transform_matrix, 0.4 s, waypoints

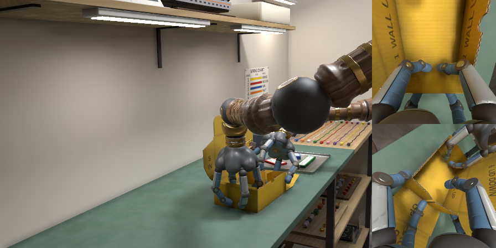R 694 -98 50, 8 77 -64, 100 -8 3, 147, tips 0 -84 179, 50 0 179, -1 82 179, -37 -6 180. L 699 116 26, 0 -9 -100, -75 -66 6, 34, tips 0 24 176, 23 1 175, 0 -30 174, -29 0 175. Base. Camera 202 1202 472, 52 -84 -17, -85 -53 -3
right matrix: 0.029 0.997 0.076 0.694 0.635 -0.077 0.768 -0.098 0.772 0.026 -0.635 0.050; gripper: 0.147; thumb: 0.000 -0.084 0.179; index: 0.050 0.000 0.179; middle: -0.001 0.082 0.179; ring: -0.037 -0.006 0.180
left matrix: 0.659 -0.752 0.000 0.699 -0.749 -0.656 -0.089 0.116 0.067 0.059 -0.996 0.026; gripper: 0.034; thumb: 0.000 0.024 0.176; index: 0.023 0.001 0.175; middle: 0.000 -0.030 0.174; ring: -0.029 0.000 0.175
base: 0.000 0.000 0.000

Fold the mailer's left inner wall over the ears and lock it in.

right matrix: 0.028 0.997 0.075 0.693 0.631 -0.076 0.772 -0.098 0.775 0.025 -0.632 0.046; gripper: 0.132; thumb: 0.000 -0.078 0.180; middle: 0.000 0.076 0.180; ring: -0.049 -0.007 0.183
left matrix: 0.660 -0.751 0.000 0.700 -0.749 -0.657 -0.086 0.120 0.065 0.057 -0.996 0.026; gripper: 0.013; thumb: 0.000 0.011 0.171; index: 0.008 -0.001 0.169; middle: 0.001 -0.020 0.171; ring: -0.019 0.001 0.171
